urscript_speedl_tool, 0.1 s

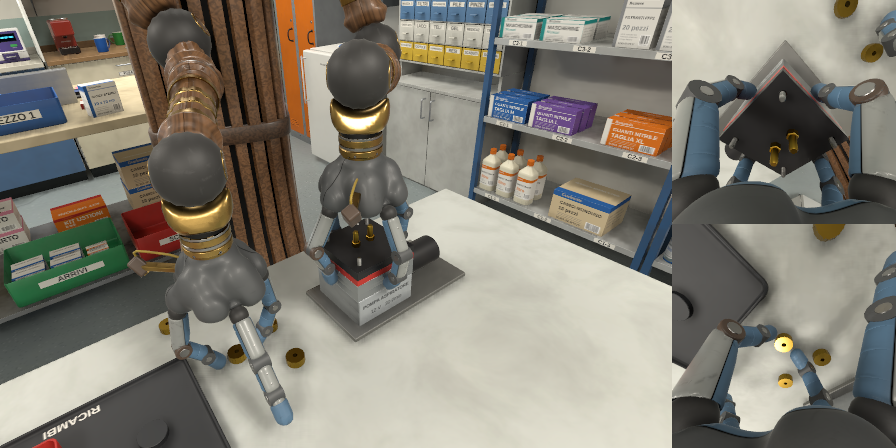R -170 454 408, 0 100 0, 81 0 58, 35, tips 0 -27 179, 143 0 160, 0 27 179, -146 0 158. L 23 388 524, 0 100 0, -81 0 -58, 104, tips 0 62 178, 63 1 179, 0 -61 179, -60 0 178. Camera 472, -3 52 85, 100 5 0

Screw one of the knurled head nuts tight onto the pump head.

speedl(in_tool([0.000, 0.000, 0.000, 0.00, 0.00, 0.00]), a=5) # right
rq_move(205) # right
set_thumb([0.000, 0.000, 0.000]) # right
set_index([0.000, 0.000, 0.000]) # right
set_middle([-0.008, 0.014, 0.009]) # right
set_ring([0.000, 0.000, 0.000]) # right
speedl(in_tool([0.000, 0.000, 0.000, 0.00, 0.00, 0.00]), a=5) # left
rq_move(138) # left
set_thumb([0.000, 0.000, 0.000]) # left
set_index([0.000, 0.000, 0.000]) # left
set_middle([0.000, 0.000, 0.000]) # left
set_ring([0.000, 0.000, 0.000]) # left
